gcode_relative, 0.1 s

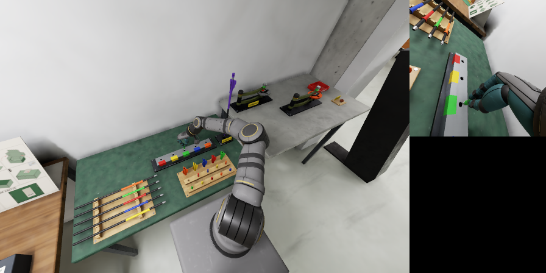R 570 -4 89, 0 0 -100, 57 82 0, 0, tips 12 31 105, 19 42 105, 5 44 105. Base. Camera 10 125 825, 59 -28 -76, -43 -90 0

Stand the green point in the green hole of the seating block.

G91 G1 X-0.2 Y0.6 Z-5.2 A0.0 B0.0 C0.0 S0.2
